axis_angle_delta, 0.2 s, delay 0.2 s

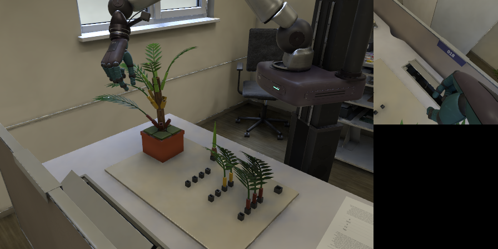R 623 0 382, -29 3 -96, 64 75 -17, 11, tips 15 28 124, 15 65 125, 7 43 74, -10 40 66, -21 39 60. Base. Camera 666 879 673, -22 -86 -45, -97 25 -1

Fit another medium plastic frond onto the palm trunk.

position: -5.0 7.5 -8.5; rotation: -0.20 0.33 0.92 25.0; gripper: 1.0; thumb: 0.0 0.0 0.0; index: 0.0 0.0 0.0; middle: 0.0 -0.1 0.0; ring: 0.0 0.0 0.0; little: 0.0 0.0 0.0
base: 0.0 0.0 0.0
